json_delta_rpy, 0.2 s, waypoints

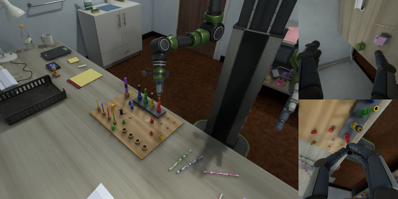R 408 -282 170, -6 -1 -100, -84 -53 6, 5, tips 0 -11 145, 12 10 146, -12 12 147. L 546 222 406, 86 0 -51, -51 0 -86, 126, tips 0 75 145, 12 -74 147, -12 -74 147. Base. Camera 1047 142 775, -60 -46 -65, -60 80 -1

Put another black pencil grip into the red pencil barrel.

{"right": {"position": {"x": -0.4, "y": 0.1, "z": -6.6}, "rotation": {"roll": 0.0, "pitch": 0.0, "yaw": 0.1}, "grip": 0.00, "thumb": {"thumb_x": 0.0, "thumb_y": 7.0, "thumb_z": -2.7}, "index": {"index_x": 0.0, "index_y": -4.3, "index_z": -1.8}, "middle": {"middle_x": 0.0, "middle_y": -6.3, "middle_z": -2.5}}, "left": {"position": {"x": 0.1, "y": 0.1, "z": 0.0}}, "base": {"forward": 0.2, "left": 0.0, "turn_left": 0.0}}
